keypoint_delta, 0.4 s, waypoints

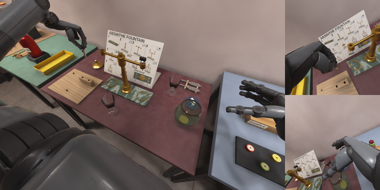R 291 270 211, -66 34 67, 70 -7 71, 96, tips 17 -13 122, 29 106 123, 6 107 125, -18 107 121. L -324 308 585, 16 98 -8, -46 0 -89, 5, tips 16 -36 122, 24 -58 124, 6 -58 124, -13 -42 57. Camera 600, 0 78 63, 100 0 0

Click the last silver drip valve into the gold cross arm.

R500500500t500500500 L571442493501501505497501496t508456472i498526487m500523486r500501500
